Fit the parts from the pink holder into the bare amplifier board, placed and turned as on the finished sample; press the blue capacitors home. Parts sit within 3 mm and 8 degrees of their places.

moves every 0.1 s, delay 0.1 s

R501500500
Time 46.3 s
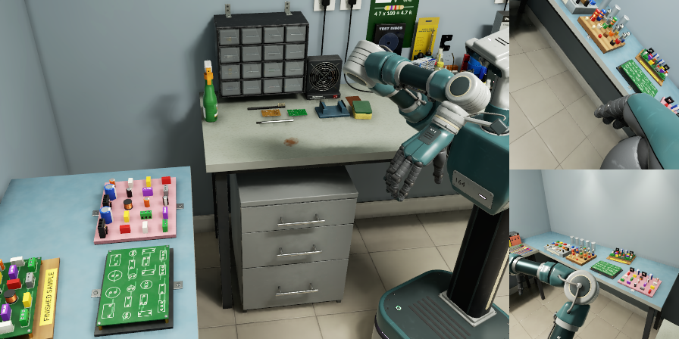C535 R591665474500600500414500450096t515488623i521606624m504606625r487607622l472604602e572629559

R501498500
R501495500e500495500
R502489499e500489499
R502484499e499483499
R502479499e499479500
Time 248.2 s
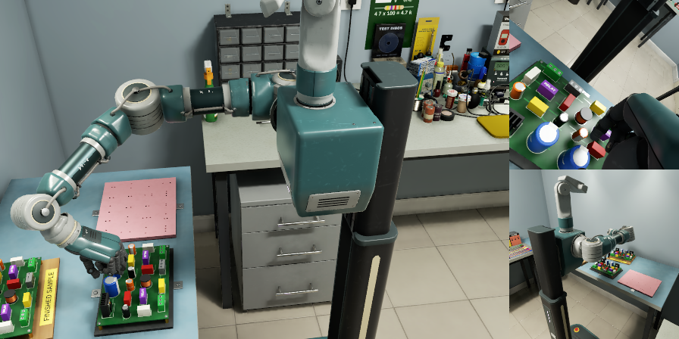C535 R421697444499600501598501520022t515521624i515573625m506543574r490540565l479539559e437627502

R508467480
R509477478500500500500
R509488478
R508495481
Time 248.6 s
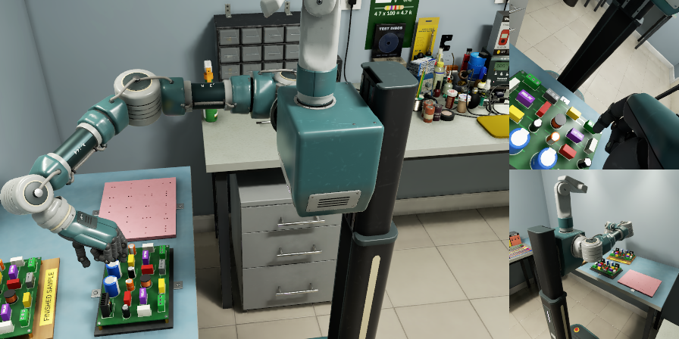C535 R424685437499600501598501520038t515510624i515584625m506543574r490540566l479539559e438623497

R506500486
R504501492
R502501497
hold
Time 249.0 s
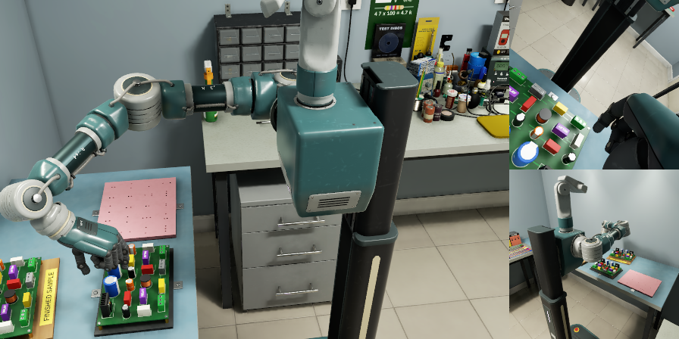C535 R426685432499600501598501520039t515510624i515584625m506543574r490540566l479539559e439623493

R501500500
hold
hold
hold
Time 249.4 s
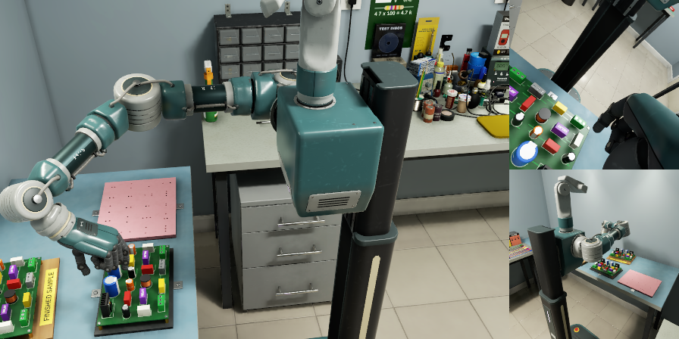C535 R426685432499600501598501520039t515510624i515584625m506543574r490540566l479539559e439623493

hold
hold
hold
hold
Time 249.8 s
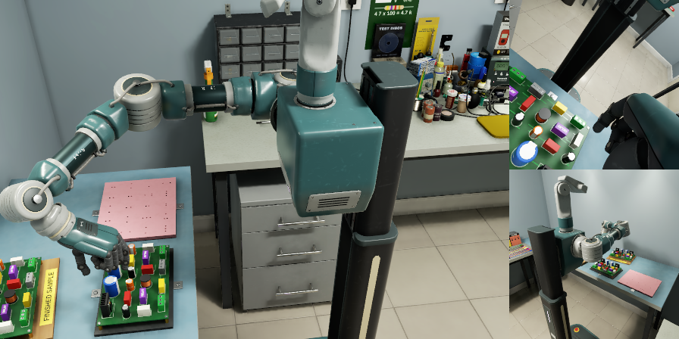C535 R426685432499600501598501520039t515510624i515584625m506543574r490540566l479539559e439623493

done
